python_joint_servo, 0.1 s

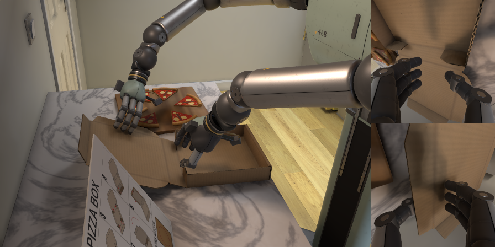R joints 73 56 -92 89 -27 6 29, 675 -212 72, 48 57 -67, -18 81 55, 40, tips 0 -29 145, 23 28 146, 0 28 146, -23 28 146. L joints 95 33 -115 111 -31 -12 53, 543 -7 85, 29 -52 -81, 37 84 -40, 40, tips 0 30 145, 23 -28 147, 0 -28 146, -23 -28 147. Torso joints 781. Base. Camera 821 768 667, -29 -81 -51, -94 33 1
right.servo_j([1.268, 0.983, -1.612, 1.562, -0.476, 0.112, 0.511])
right.gripper.move(0.040)
right.move_thumb(0.000, -0.029, 0.145)
right.move_index(0.023, 0.028, 0.146)
right.move_middle(0.000, 0.028, 0.146)
right.move_ring(-0.023, 0.028, 0.146)
left.servo_j([1.653, 0.584, -2.013, 1.931, -0.547, -0.216, 0.918])
left.gripper.move(0.040)
left.move_thumb(0.000, 0.030, 0.145)
left.move_index(0.023, -0.028, 0.147)
left.move_middle(0.000, -0.028, 0.146)
left.move_ring(-0.023, -0.028, 0.147)
torso.move(0.781)
base.move(0.000, 0.000, 0.000)

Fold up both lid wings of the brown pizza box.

right.move_thumb(0.000, -0.029, 0.144)
left.servo_j([1.608, 0.703, -2.017, 1.863, -0.419, -0.088, 0.737])
left.move_index(0.023, -0.027, 0.147)
